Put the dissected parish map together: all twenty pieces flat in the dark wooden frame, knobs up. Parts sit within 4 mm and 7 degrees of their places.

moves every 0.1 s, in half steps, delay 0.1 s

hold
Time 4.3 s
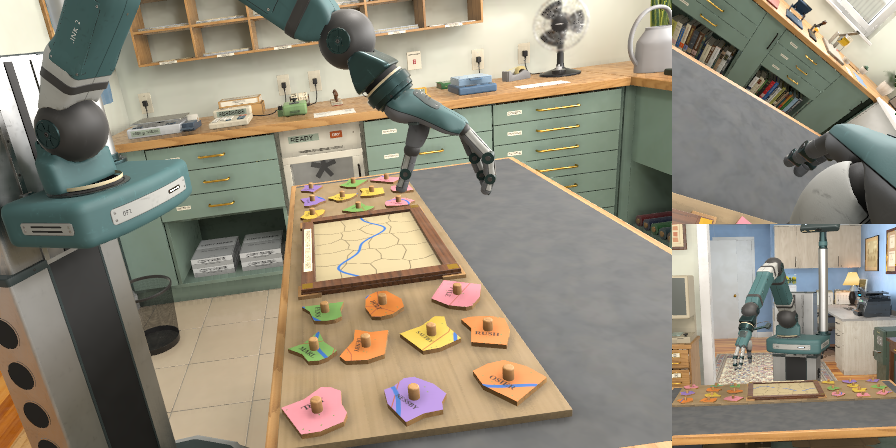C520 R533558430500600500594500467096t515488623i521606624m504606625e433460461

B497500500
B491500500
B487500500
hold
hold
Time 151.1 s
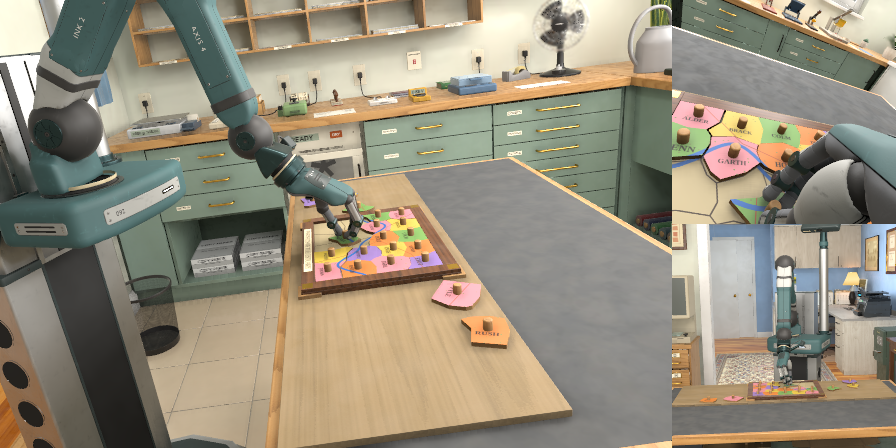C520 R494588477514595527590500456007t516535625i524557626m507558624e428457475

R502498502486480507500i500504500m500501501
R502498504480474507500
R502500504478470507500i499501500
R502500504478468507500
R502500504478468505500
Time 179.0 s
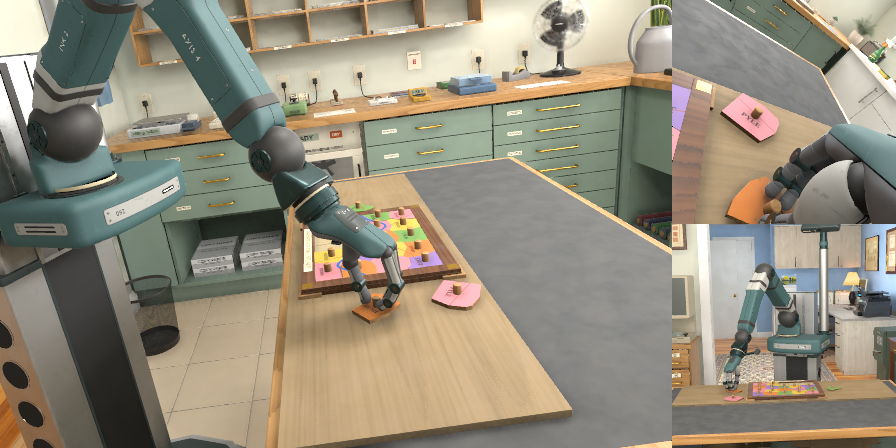C520 R504590414502600502585500448013t515532624i524561626m506561625e432466449

R502500504482472509500
R502500504482472507500
R500500504482472507500
R500500504482474507500t500506500i500494500m500496501
R500502504482476505500
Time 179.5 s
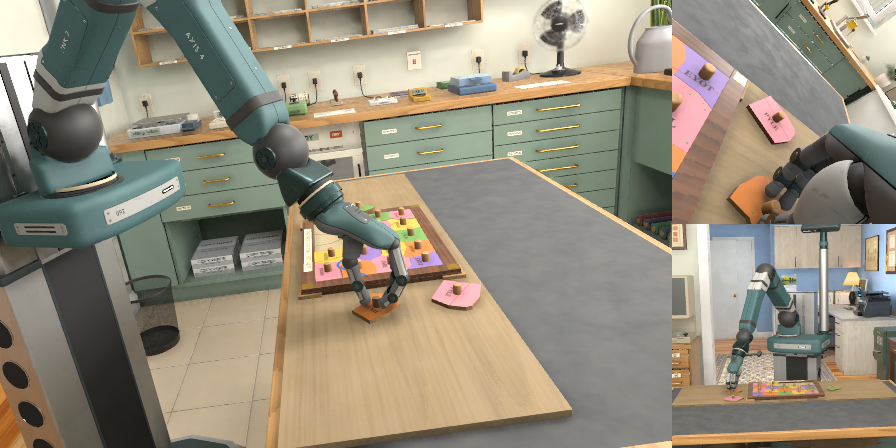C520 R504590414496599485596500471013t515532624i524561626m506561625e433466450

R500504504484478505500i500493499m500495500
R498504502t500500499i500493499m500494499
Rt500500499i500498499m500494499
R498504500500500500500t500505499i499498499m500499499
Rt500508498
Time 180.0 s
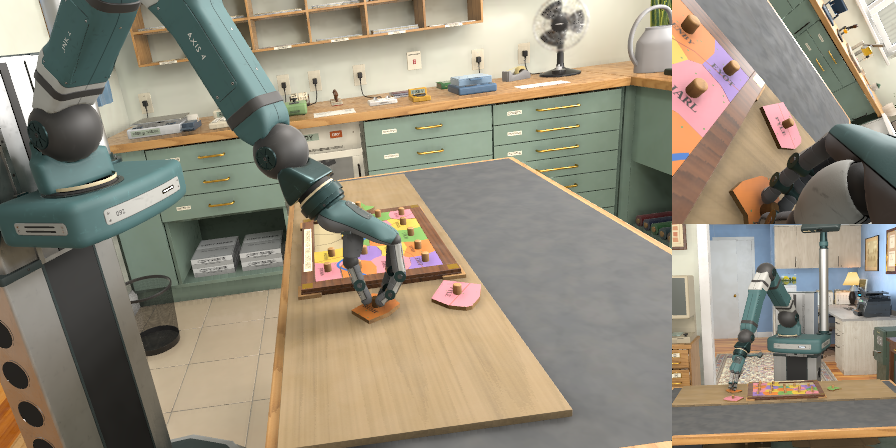C520 R505590414496597476599500483005t515534625i525554625m506554626e433466451

hold
R498500498
R498484498502502502500t501506499m500498499
R496466498504506500500t501505499i499497499
R494462496512516497500
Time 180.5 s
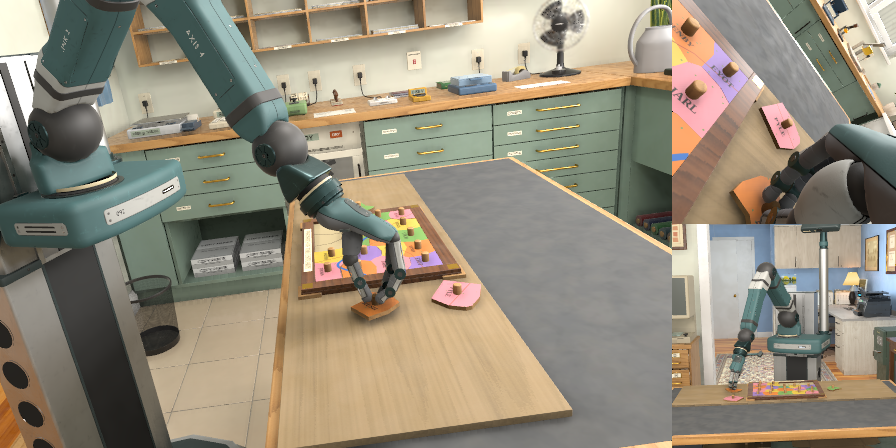C520 R504588414496597477598500482004t515537624i524555626m506556625e432465452

R492472496518524495500
R492486494520530493500
R492492496522532493500
R490496497522532491500
R492496496520532491500
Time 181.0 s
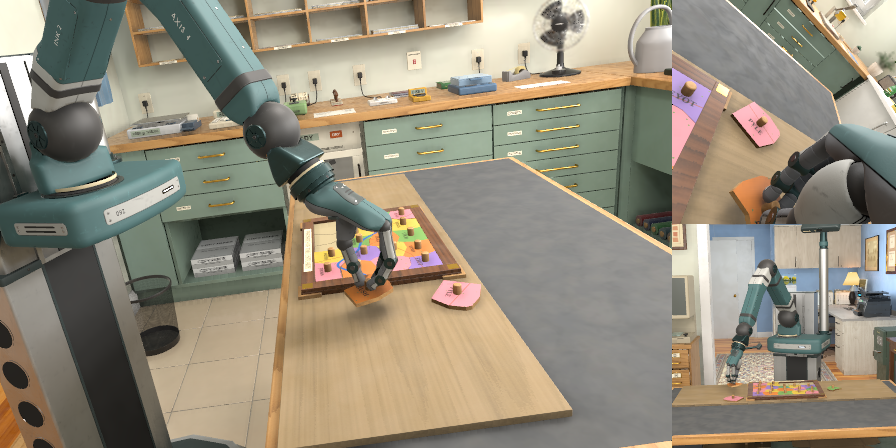C520 R502583414497600494592500460004t515536625i524555626m506556625e428461452

R490500497517532489500
R490500497517532487500
R488500497517532487500
R488500497517532487500
R488502499515530485500
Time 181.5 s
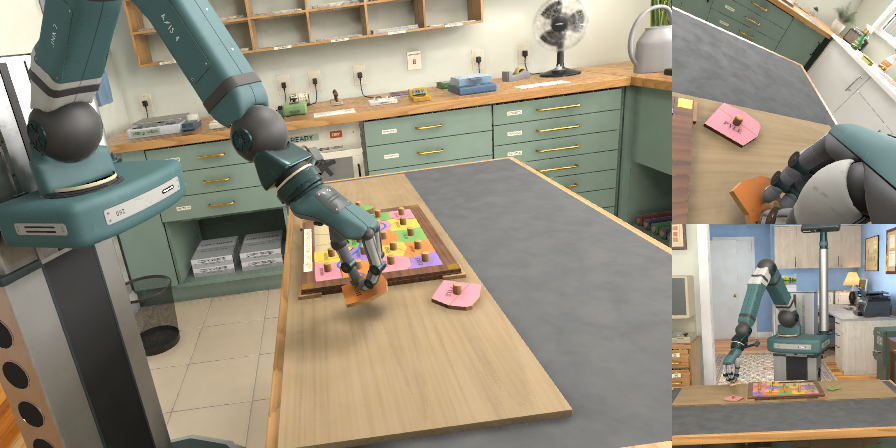C520 R500583414508599510576500435004t515536625i524555626m506556625e426461452

R488504499511526485500
R490510499507518490500
R494518498504510496500
R500520500
R504518502500500500500
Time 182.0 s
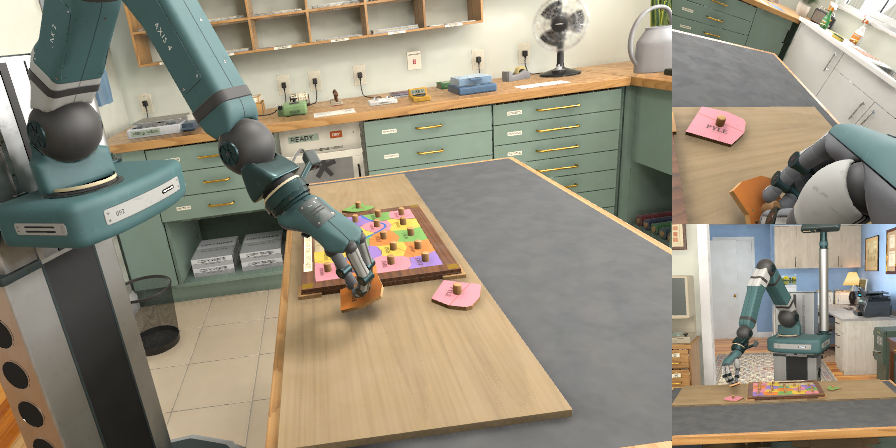C520 R498585414519597516564500423004t515536625i524555626m506556625e426461451

R506516506
R506516508500498500500
R506516506
R506516506500498500500
hold
